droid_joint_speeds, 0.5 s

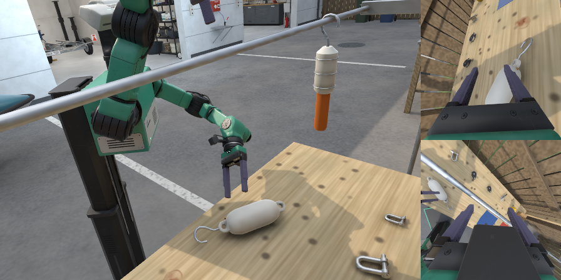R joints 154 -11 77 52 41 112 117, 333 -415 1526, 20 -42 -89, -19 -90 39, 80. L joints 53 18 -76 82 -81 42 -98, 381 -203 1002, -6 -84 -54, -70 42 -57, 61. Torso joints 846. Camera 332 -897 1544, -2 89 -46, 100 -3 -9

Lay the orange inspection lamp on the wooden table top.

[0.00, 0.00, 0.00, 0.00, 0.00, 0.00, 0.00, 0.00, -0.31, 0.12, 0.44, -0.03, 0.52, -0.04, -0.28, 0.24, 0.000]
